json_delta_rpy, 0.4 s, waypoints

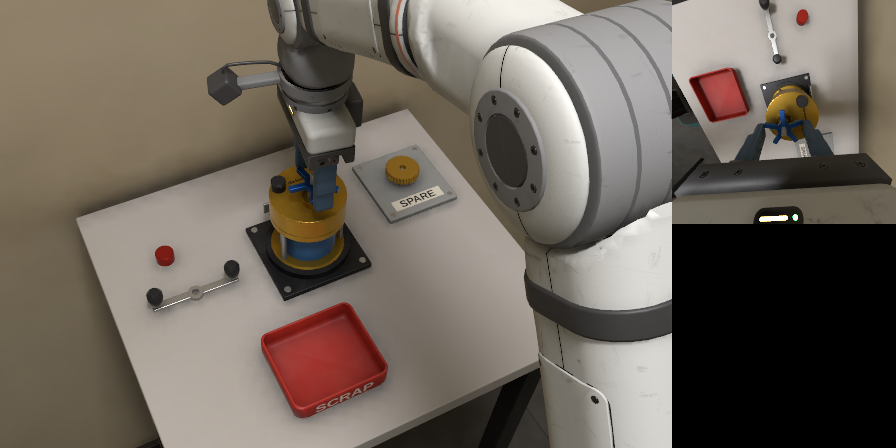R 614 -30 141, 0 0 -100, 99 -13 0, 54. Camera 92 220 763, 56 -30 -77, -44 -90 3

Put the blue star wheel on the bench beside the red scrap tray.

{"arm": {"position": {"x": 0.4, "y": 1.0, "z": 3.8}, "rotation": {"roll": 0.0, "pitch": 0.0, "yaw": 54.6}, "grip": 0.40}}
